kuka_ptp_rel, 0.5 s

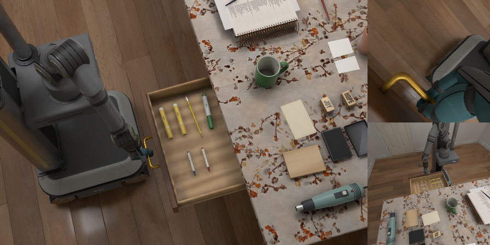R joints 56 27 -6 125 27 26 95, 279 -300 665, 73 0 -68, -68 0 -73, 0, tips 13 39 102, 18 42 104, 5 39 102. Torso joints 390. Camera 307 -861 2372, 6 35 -94, 96 -27 -4

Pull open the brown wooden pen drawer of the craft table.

PTP_REL {A1 -0.68, A2 0.01, A3 -0.56, A4 0.00, A5 -0.54, A6 0.19, A7 0.70}
